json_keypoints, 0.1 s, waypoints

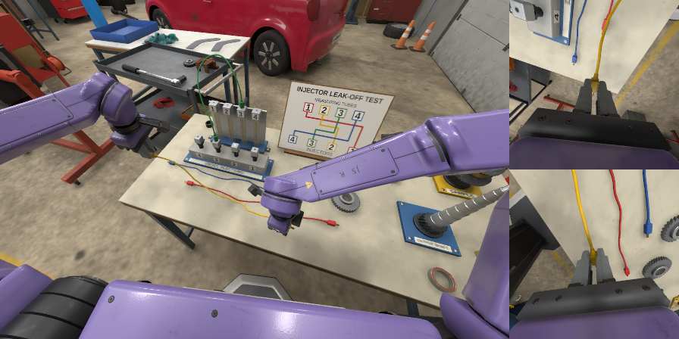R 320 -61 81, 10 -16 -98, 93 -34 15, 14. L 465 383 186, 15 16 -97, -99 9 -14, 14. Base. Camera 124 8 585, 61 6 -79, 10 -99 0
{"right": {"points": [307.7, -42.5, 198.6, 304.2, -55.5, 78.2, 335.6, -67.0, 83.3]}, "left": {"points": [446.3, 363.6, 302.8, 448.1, 384.8, 183.5, 481.4, 381.7, 188.2]}, "base": [0.0, 0.0, 0.000]}

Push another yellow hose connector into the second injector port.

{"right": {"points": [315.1, -24.3, 275.0, 353.6, -15.7, 161.3, 369.4, -26.4, 167.5]}, "left": {"points": [500.2, 363.9, 340.9, 528.5, 345.9, 225.2, 547.5, 348.4, 231.2]}, "base": [0.2, 0.0, 0.000]}
